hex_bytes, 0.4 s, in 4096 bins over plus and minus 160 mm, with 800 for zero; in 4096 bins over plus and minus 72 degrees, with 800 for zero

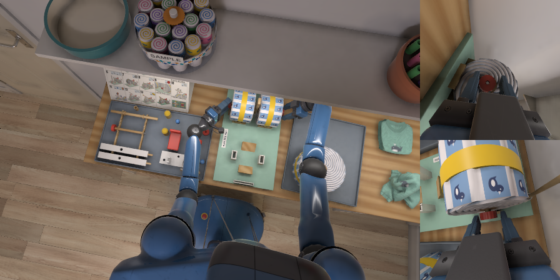R 367 1218 412, -52 86 -1, 17 11 98, 46. L 89 1218 461, 72 11 68, 2 -99 14, 46. Base. Camera 1312, 0 98 22, 100 0 0

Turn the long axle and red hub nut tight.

7FE7FC8056737F77168238077F880AA1980567E826800800800
